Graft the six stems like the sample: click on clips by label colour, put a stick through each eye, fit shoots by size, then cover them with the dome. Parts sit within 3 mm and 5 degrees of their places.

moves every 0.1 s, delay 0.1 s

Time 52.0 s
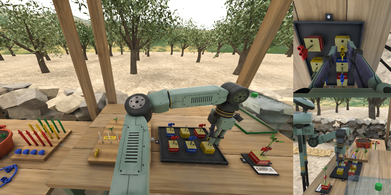C526 R582598335500600500496500400024e493551327

R491473499500496500500
R480470499500490500500
R465479499500486500500
R453491498500485500500
R448498498500485500500
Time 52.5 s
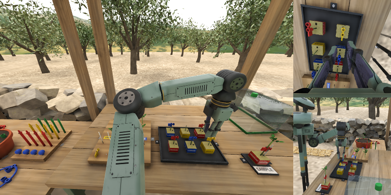C526 R571585334500600501512501401024e486544324

R447501497499485500500
R447502497499484500500
R446502497499484501500
R446502497499485501500
R445502497500484501500
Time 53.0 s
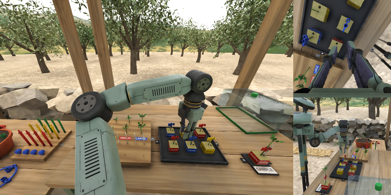C526 R542586332500600500540500408024e458543316

R447502498500484501500
R448502498499485500500
R447502497499485500500e460511469
R445502497499484501500
R447502498500485501500
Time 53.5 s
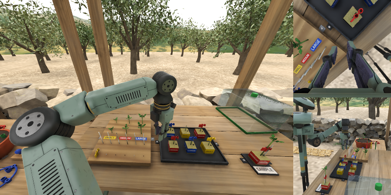C526 R513587331501600500565500424024e433547299

R447502498500485501500
R446502497500484500500
R447502497499484500500
R446502497499484501500e479505457
R448502498500485501500e486494454
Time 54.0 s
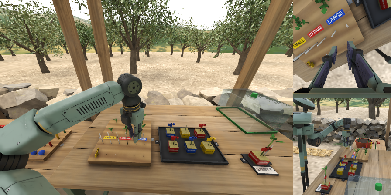C526 R484588329501600500584499446024e416553278

R446502498500485501500e488496455
R447501497500485501500
R446504498500484501500
R449508498500484500500e494504468
R453518498500485500500e498496467
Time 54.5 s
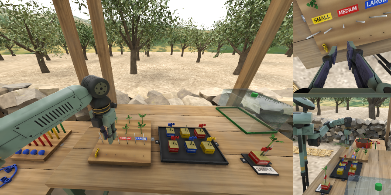C526 R454589328500600500596500473024e409554256

R460527498500486501500
R473530498500487501500
R488526500500491501500
R497516500500495501500
hold
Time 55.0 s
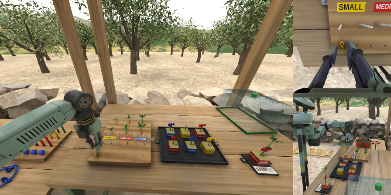C526 R439603327500600500600500495024e408556244

hold
hold
hold
R500506500
R500512500
R500516500
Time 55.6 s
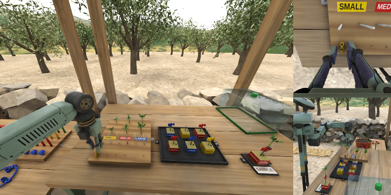C526 R439604327500600500600500496024e407557244

R500517500
R500514500
R500509500500501500476
R500504500
hold
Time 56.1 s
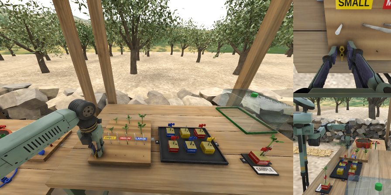C526 R439612327500600500600500495024e406561244

hold
hold
hold
hold
hold
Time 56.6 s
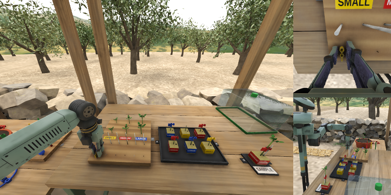C526 R439612327500600500600500495016e406561244

hold
hold
hold
hold
hold
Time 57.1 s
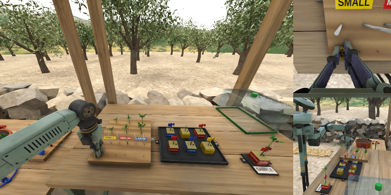C526 R439612327500600500600500495009e406561244

hold
R500498500
R500490500
R501478500500501500500
R505465501500506500500
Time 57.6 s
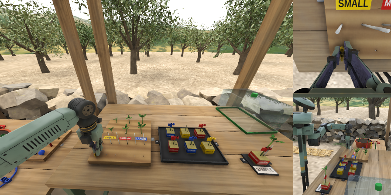C526 R439609327500600500600500495008e407560244

R511457503500512500500
R524459506500516500500
R536467509500517500500
R545478512500517500500
R550487513500517500500
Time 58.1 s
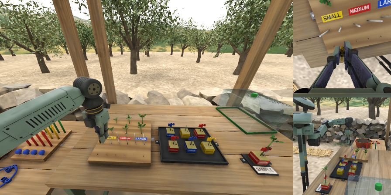C526 R452589330499600501595501470008e410551251

R551494514500517499500
R551498514500517499500
R552499514500517499500
R553499514500517500500
R552499514500517500500
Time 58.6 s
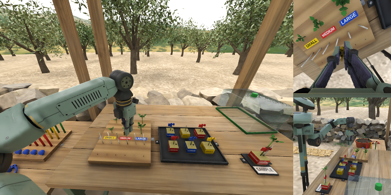C526 R480586338500600500581500441008e417546272

R552499514500517499500
R551499513500516499500
R552498513501517499500
R551499514501517500500
R552499514501517500500
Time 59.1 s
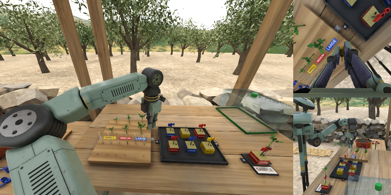C526 R508586345500600500558500419008e432542295

R552499514500517500500
R551499513500517499500
R550499513501516499500
R550499514501516499500
R552500514501517499500
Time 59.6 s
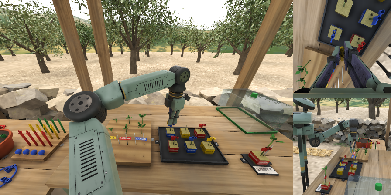C526 R537585352500600500529500404008e454542313

R550503514501517500500
R545512513501516500500
R536521510500514499500
R520523506500511499500
R507519503501507499500
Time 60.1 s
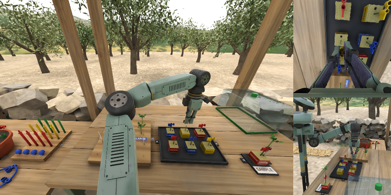C526 R560591358500600499500499400008e478546324

R501511501
R500504501500501500500
hold
hold
hold
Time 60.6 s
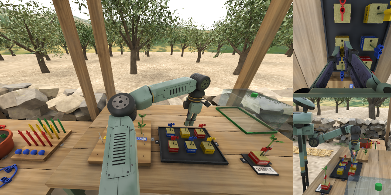C526 R561595359500600500496500400008e479549325

R499501500
R500503500
R500504500
R500505500
R500505500
R500505500
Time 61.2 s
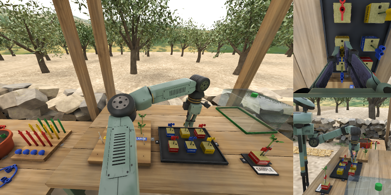C526 R561597359500600500496500400008e478550326

R500505500
R499505500
R499505500
R500508500
R500508500
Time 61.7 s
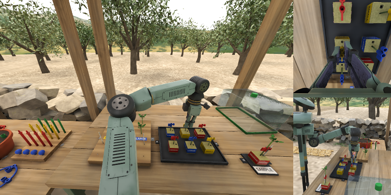C526 R561598359500600500496501400008e478551326

R500501501500500500500
hold
hold
hold
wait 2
R499500500500500500514
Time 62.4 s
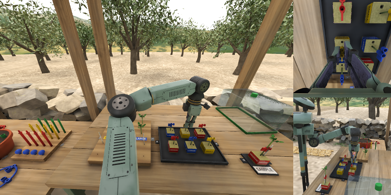C526 R561598359500600500496500400008e478551326

hold
hold
hold
hold
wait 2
R500492500
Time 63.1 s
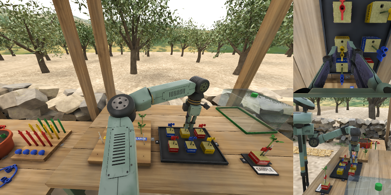C526 R561598359500600500496500400023e478551326

R500482500
R491474497
R480471494
R466479490
R456490486
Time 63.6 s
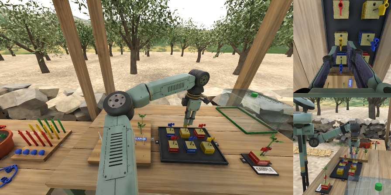C526 R557588358500600501496501400023e475546323

R450498485
R450500485
R450501485
R450502485
R449502484
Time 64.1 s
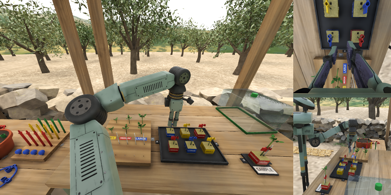C526 R531586350500600501496501400023e451546313

R449501484
R449501484
R452501485
R459501488
R471501492
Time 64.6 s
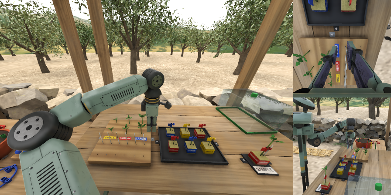C526 R504586341500600501496501400023e429551297

R484501495
hold
R500500500
hold
hold
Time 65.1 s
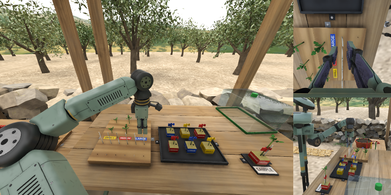C526 R496586339500600501496501400023e424553291

R498506500
R497511500e497498494
R497515501e497493491
R499515500e497496493
R500513500
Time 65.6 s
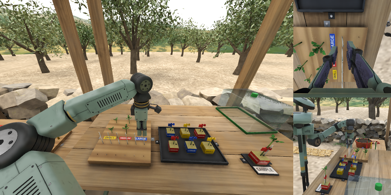C526 R495591339500600500496500400023e423552289

R500509500
R500504500
hold
R500500500
R500500500500500500477
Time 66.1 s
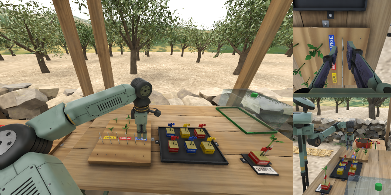C526 R495595339500600500496500400023e422553289

hold
hold
hold
hold
hold
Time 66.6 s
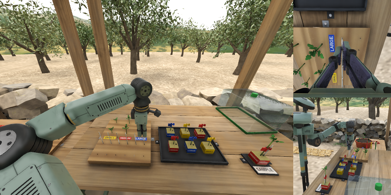C526 R495595339500600500496500400003e422553289

hold
hold
hold
hold
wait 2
R500496500
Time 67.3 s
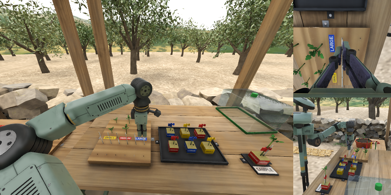C526 R495595339500600500496500400002e422553289

R500488500
R501476500
R502465500
R511460502
R523461505
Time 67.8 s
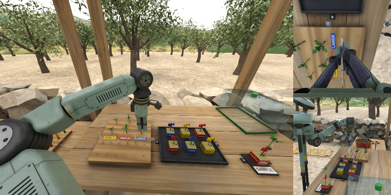C526 R496583339500600500496500400002e424548289

R535468508500500501500
R545478510500500501500
R550488511
R552495511e540498535
R551498511501500500500e541503535
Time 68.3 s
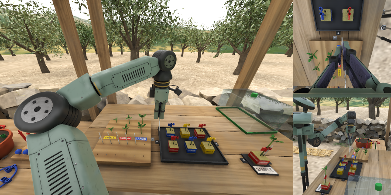C526 R518570344498600500496500400002e441536300

R551500511
R551500511501500500500
R552500511
R551500511500500500500
R551500512
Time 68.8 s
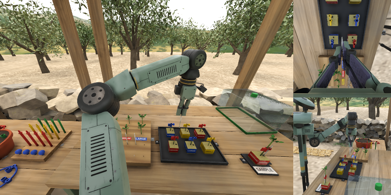C526 R546569350498600500496500400002e466535314

R552500512501500501500
R552500512
R550500511
R546500511
R537500509
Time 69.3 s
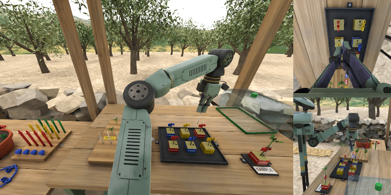C526 R573569356496600499496499400002e495536320

R527501507501500500500
R515501504
hold
R500500501
hold
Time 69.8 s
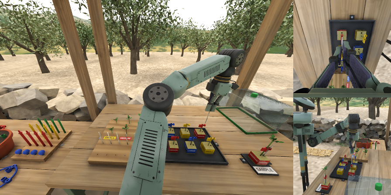C526 R584569358496600500496500400002e510538320

hold
hold
R500503500
R501505500500500499500
R501506500
R500507500
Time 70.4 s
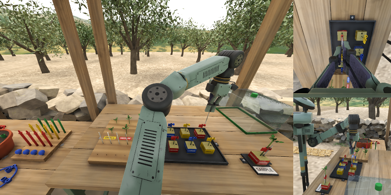C526 R584571358497600500496500400002e509538320

R500514500
R500520500
R500527500
R499530500
R500532500
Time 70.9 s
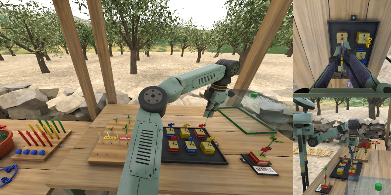C526 R584581358497600500496500400002e506541322

R500529500
R500523500
R500515500
hold
R500502500
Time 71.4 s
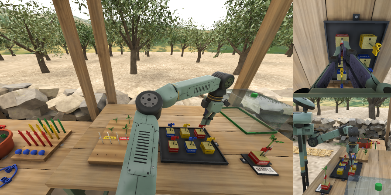C526 R584593358497600500496500400002e503547326

hold
hold
R500500500500500500517
hold
hold
hold
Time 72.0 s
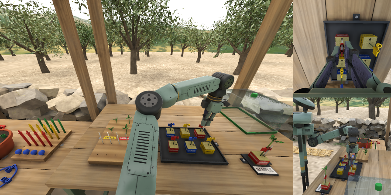C526 R584593358497600500496500400015e502547326

hold
hold
hold
hold
R500495500
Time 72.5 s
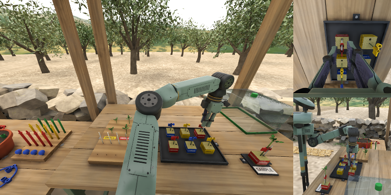C526 R584593358497600500496500400023e502547326

R500485500
R494476499
R484471497
R471477495
R458488493
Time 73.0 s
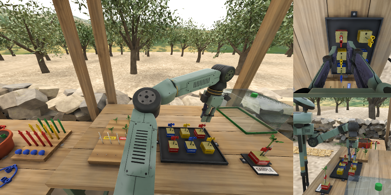C526 R579583357497600501496500400023e501543324

R450498491499500499500
R449502490
R448503490
R448504490
R448504491
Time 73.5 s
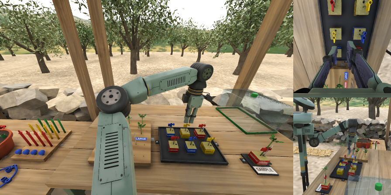C526 R552582352498600501496501400023e474540320

R449504491499500500500
R449504490
R448504490
R448503490499500500500
R448503490
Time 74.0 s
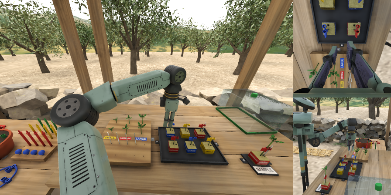C526 R524584347499600500496500400023e448543310

R449504491
R449504491500500500500
R450503491
R451503491499500500500
R457503492
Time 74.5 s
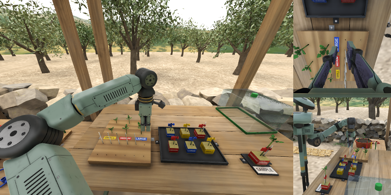C526 R497586342500600501496501400023e427549294

R466503494
R481501496500500500500
R492501498
hold
hold
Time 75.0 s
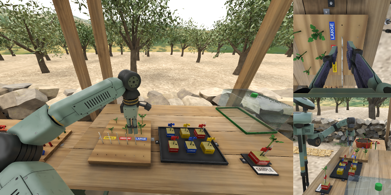C526 R484587339500600500496500400023e419554284

hold
R499505501e500496496
R497511501e499493492
R497515500e498493491
R499515500e498497494
R500512500e498503498
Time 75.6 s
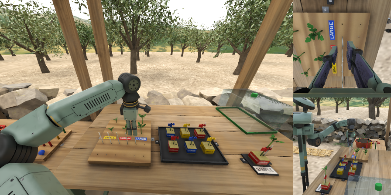C526 R483591340500600500496500400023e418552281

R500509500
hold
R500501500
R500500500500500500477
hold
